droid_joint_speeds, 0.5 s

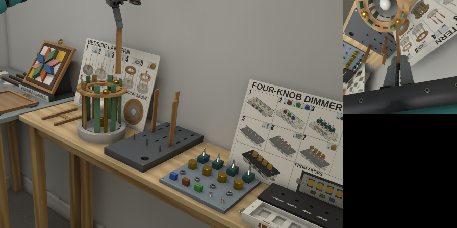R joints 17 10 62 -7 95 27, 730 -235 406, 17 -18 -97, 71 70 -1, 5. Camera -409 -1043 619, 83 42 -36, 47 -88 7

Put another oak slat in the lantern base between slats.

[-0.12, -0.09, 0.15, -0.05, -0.02, 0.29, 1.00]
